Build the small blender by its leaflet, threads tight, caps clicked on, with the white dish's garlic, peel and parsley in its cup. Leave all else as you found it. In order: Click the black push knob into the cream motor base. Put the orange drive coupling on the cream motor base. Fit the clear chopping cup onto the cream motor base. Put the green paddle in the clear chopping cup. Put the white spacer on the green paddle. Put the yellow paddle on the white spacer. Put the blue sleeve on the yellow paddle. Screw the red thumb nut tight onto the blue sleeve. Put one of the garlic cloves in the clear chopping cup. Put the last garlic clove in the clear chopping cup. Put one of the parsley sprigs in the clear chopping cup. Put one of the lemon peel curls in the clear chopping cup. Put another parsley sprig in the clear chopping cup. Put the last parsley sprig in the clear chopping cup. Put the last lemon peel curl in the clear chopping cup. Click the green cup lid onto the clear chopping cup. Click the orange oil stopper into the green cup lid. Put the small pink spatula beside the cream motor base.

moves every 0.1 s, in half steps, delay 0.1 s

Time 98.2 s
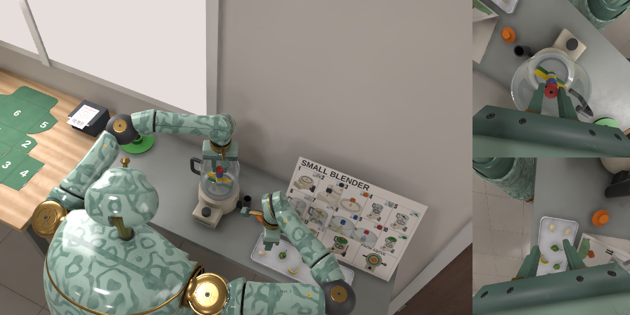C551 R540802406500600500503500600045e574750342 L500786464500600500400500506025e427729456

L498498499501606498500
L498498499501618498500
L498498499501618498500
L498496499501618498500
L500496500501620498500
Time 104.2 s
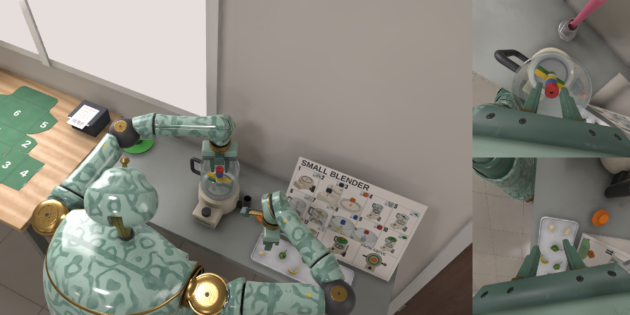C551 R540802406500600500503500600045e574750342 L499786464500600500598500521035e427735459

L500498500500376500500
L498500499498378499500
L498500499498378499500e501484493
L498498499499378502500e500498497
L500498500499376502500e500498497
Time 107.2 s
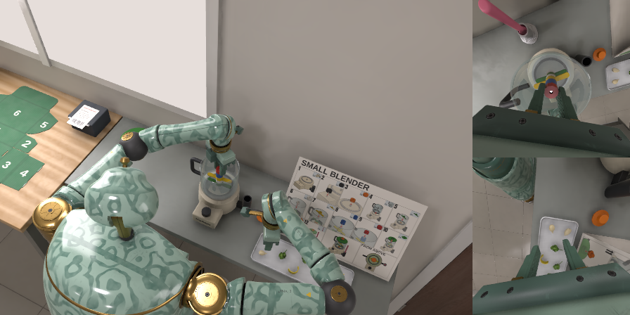C551 R540802406500600500503500600045e574750342 L500786464500600500546500411025e431754461

L497494500501614498500e499496502
L497494500503614500500
L497494500503614500500
L499494502503608500500
L499494502503586500500
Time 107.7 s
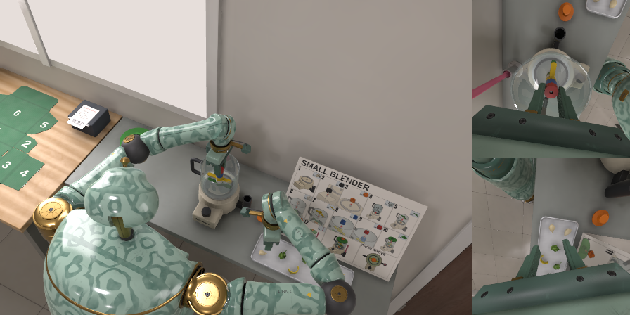C551 R540802406500600500503500600045e574750342 L500787464500600499441499419025e433758460

L499494502503560500500
L497494503501530498500
hold
hold
L497498500500500500500
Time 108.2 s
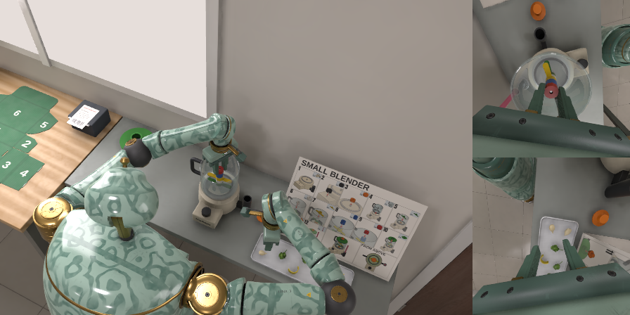C551 R540802406500600500503500600045e574750342 L500787463499600499421499439025e434760459

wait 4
L498498499500500500500
hold
hold
hold
L498498499500500500500
hold
hold
hold
L498498499500500500510
hold
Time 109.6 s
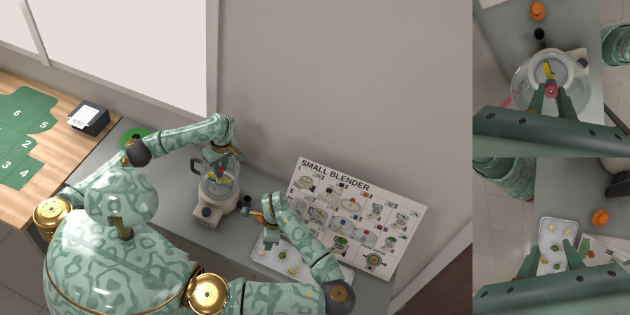C551 R540802406500600500503500600045e574750342 L500787463499600499420499440025e434760459

hold
hold
L500500500501494498500
L499498502503472497500
L499494502501444498500
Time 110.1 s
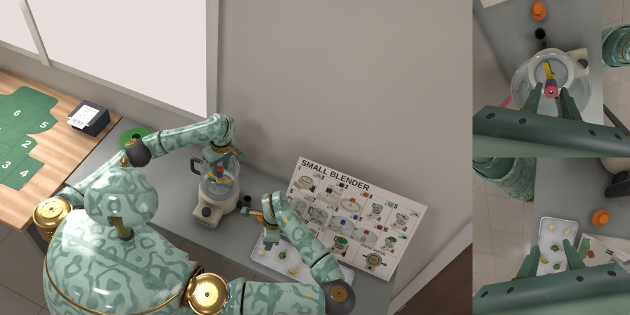C551 R540802406500600500503500600045e574750342 L500787463500600499423499437035e434760459

L499494502500414500500
L500498500499390502500
L498500499498380499500
L498498499498378499500
L498498499498376499500
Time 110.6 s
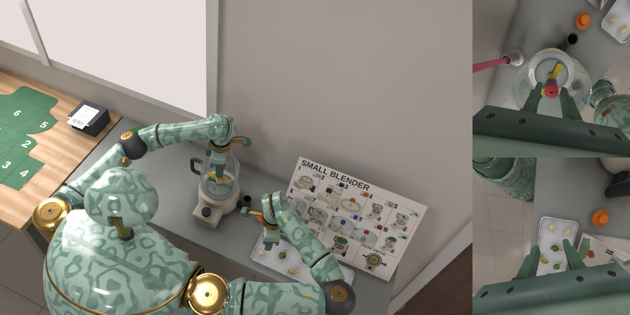C551 R540802406500600500503500600045e574750342 L500786464500600500510500400035e430751461

L498498499497376500500
L498500499499378502500
L498500499500378500500
L498500499500376500500
L498498499498376499500
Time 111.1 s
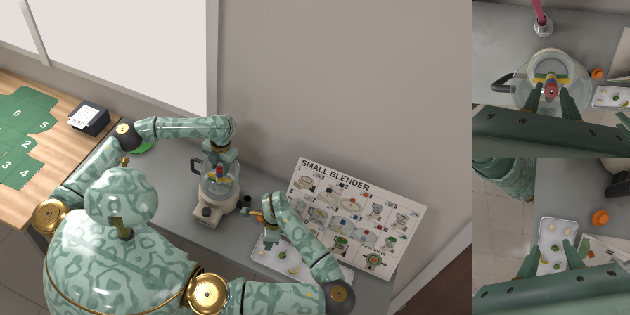C551 R540802406500600500503500600045e574750342 L500786464500600500589500454035e428742461

L498498499498378499500
L498498499500378500500
L498500499499378502500
L500500500497376500500
L500498500498376499500
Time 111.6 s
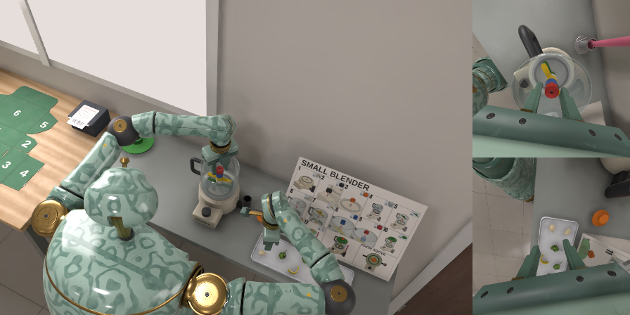C551 R540802406500600500503500600045e574750342 L499786464500600500581500559035e427733458

L498498499500376500500e499482492
L498498499499378502500e503498497
L498500499499384502500e501500498
L500500500500404500500e501498498
L500498497500432500465e497500500
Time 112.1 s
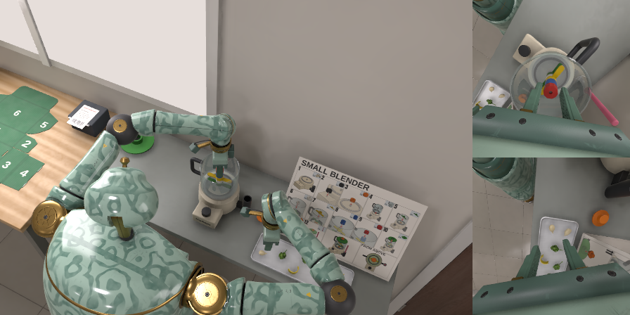C551 R540802406500600500503500600045e574750342 L500786464500600500480500598035e427729456

L498500499500466500500
hold
L500498500
L500498500500500500500
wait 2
L500498500500524500500
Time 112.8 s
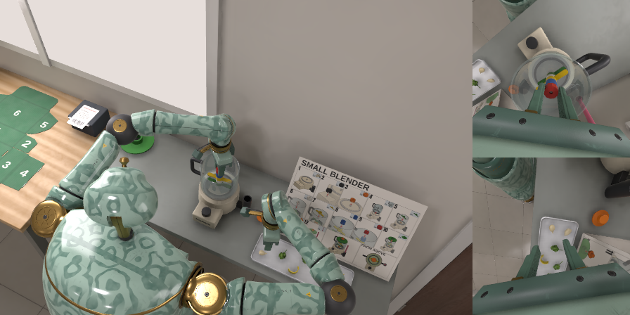C551 R540802406500600500503500600045e574749342 L500786464500600500465500594026e427729456

L500498500500550500500
L500498500500582500500
L500498500501608498500
L500498500501620498500
L500496500501622498500
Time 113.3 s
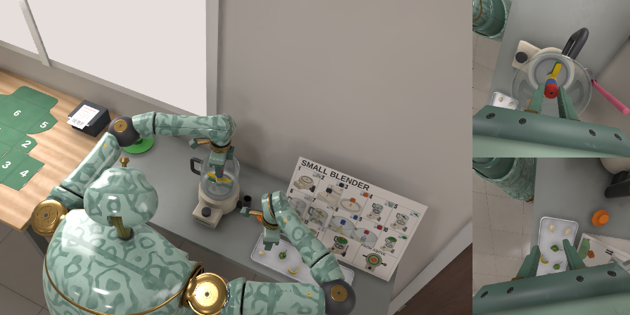C551 R540802406500600500503500600045e574749342 L499786464500600500539500592026e427736459

L501496498501622498500
L501496498501622498500
L500496497501622498500
L500496497501622498500
L500494497501622498500
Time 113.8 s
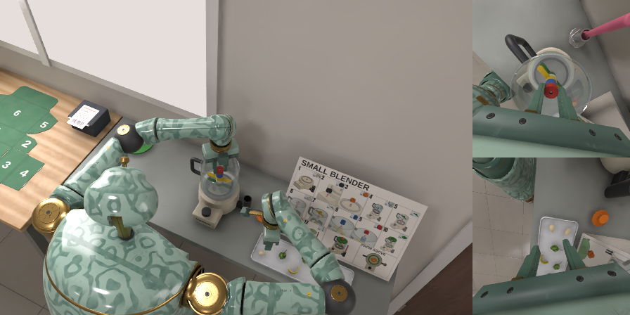C551 R540802406500600500503500600045e574749342 L500787464499600500600501508026e429747461

L498494499503622497500
L498494499503622497500
L498494499501618498500e506524500
L498494499501596498500
L498494499501572498500e500504500
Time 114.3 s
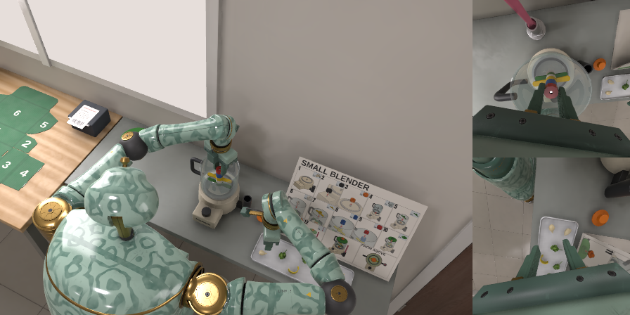C551 R540802406500600500503500600045e574750342 L500787464499600500564500423026e431753461

L498494499501550498500
L497494500501536498500e496496502
L497494500500530500500
L497494500500530500500
L497494500501530498500e497494503
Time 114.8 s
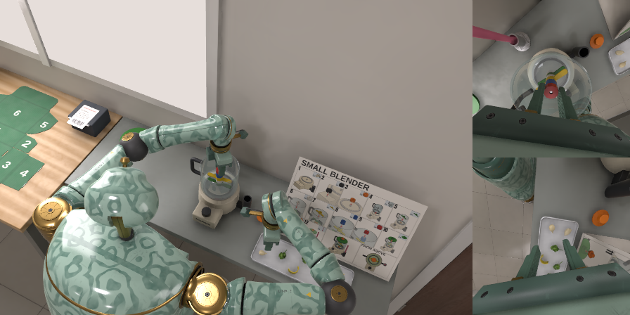C551 R540802406500600500503500600045e574750342 L500787464500600500529500404026e431754461

L497494500501530498500
L497494500500528500500
L497494500500528500500e501498498
L497494500500530500500e497490500
L497494500500530500500
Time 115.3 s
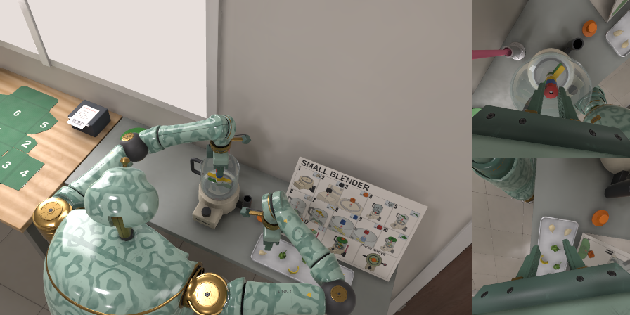C551 R540802406500600500503500600045e574750342 L500787464500600500503500400026e431755461

L497494500500530500500
L497494500500530500500
L497494500500524500500e500492500
L497494500500516500500
L497494500500512500500
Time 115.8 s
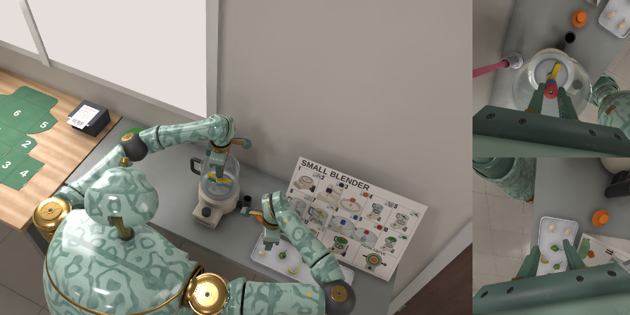C551 R540802406500600500503500600045e574750342 L500787464500600500480500402026e431755461

L497494500500512500500
L497494500500512500500
L497494500500512500500
L498498499500498500500
hold
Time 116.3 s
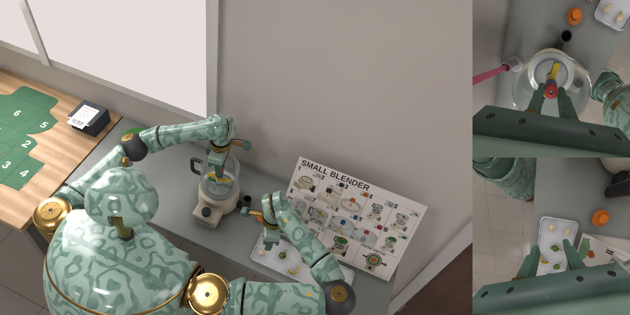C551 R540802406500600500503500600045e574750342 L500787464500600499472499404026e431755461

hold
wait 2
L498498499500502500500
L498498499500506500500
hold
hold
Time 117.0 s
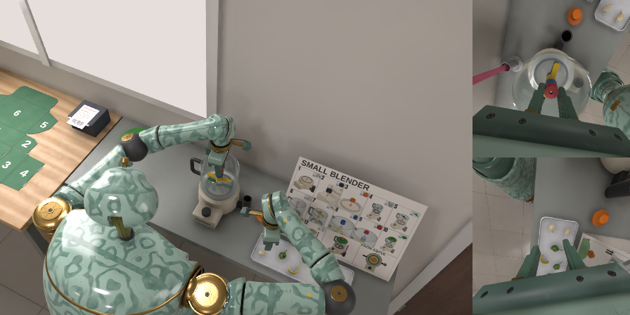C551 R540802406500600500503500600045e574750342 L500787464500600499472499404026e431755461

hold
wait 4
L498496499500506500500
L498496499500510500500
hold
hold
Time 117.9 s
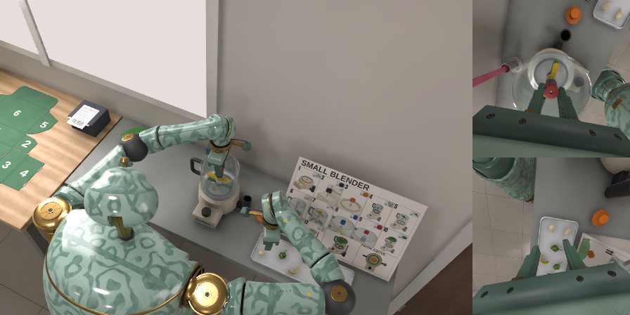C551 R540802406500600500503500600045e574750342 L500787464500600499469499405026e431755461

hold
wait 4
L498496499500510500500
L498496499501516498500
L498496499501514498500
hold
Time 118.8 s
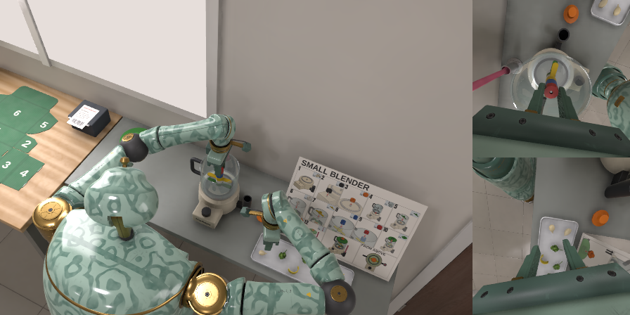C551 R540802406500600500503500600045e574750342 L500787464500600499464499407026e431756461

hold
L498496499502508501500
L498496499502514501500
L498496499500514500500
hold
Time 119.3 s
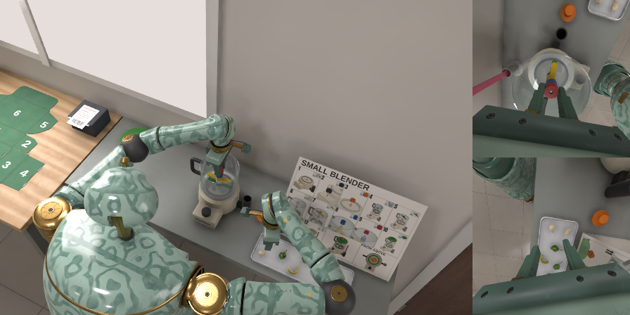C551 R540802406500600500503500600045e574750342 L500787464500600500458500409025e432756460

hold
L498496499500502500513
hold
hold
L498498499500500500500
